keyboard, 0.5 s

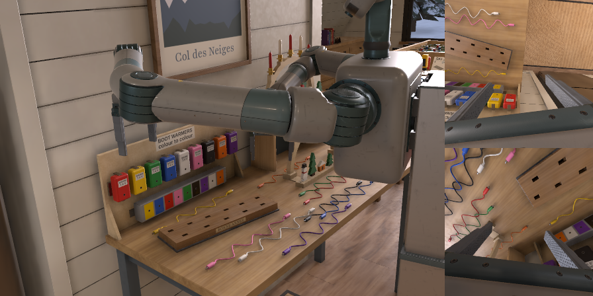R 157 595 1612, 0 93 36, -100 -3 8, 128. L -272 413 1280, 0 100 0, -49 0 -87, 128. Base. Camera 784, -2 32 95, 100 5 0

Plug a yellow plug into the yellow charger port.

R> a28 f15 w15 i1 e3 x45 L> d6 f35 w15 q9 j2 x48
